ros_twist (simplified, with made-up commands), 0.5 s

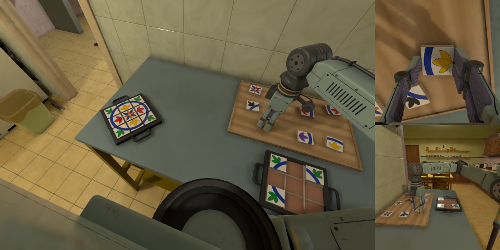R 662 -127 32, 0 0 -100, -95 31 0, 47. Base. Head 20 55. Camera 224 25 512, 54 20 -82, 35 -94 0

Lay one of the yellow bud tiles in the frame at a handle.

twist: {linear: {x: -0.068, y: -0.052, z: 0.062}, angular: {x: 0.01, y: 0.00, z: -0.41}}
gripper: {position: 0.037}
cmd_vel: {linear: {x: 0.000, y: 0.000}, angular: {z: 0.000}}
head: {pan: 0.00, tilt: 0.00}
